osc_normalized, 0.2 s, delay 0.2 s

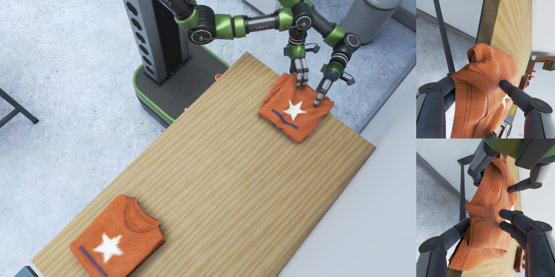R 582 62 16, 64 -55 -53, 40 -34 85, 45, tips 0 -31 146, 12 31 147, -12 31 147. L 679 49 7, 17 -80 -57, 12 -56 82, 47, tips 0 31 146, 12 -32 147, -12 -33 147. Base. Camera 748 -635 1102, -23 26 -94, 74 67 1

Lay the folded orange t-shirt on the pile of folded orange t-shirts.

[-0.008, 0.020, 0.015, 0.000, 0.000, 0.000, 0.41, 0.000, 0.017, -0.003, 0.000, -0.010, -0.003, 0.000, -0.010, -0.003, -0.005, 0.032, 0.017, 0.000, 0.000, 0.000, 0.87, 0.000, -0.145, -0.050, 0.000, 0.117, -0.031, 0.000, 0.120, -0.031, 0.000, 0.000, 0.000]
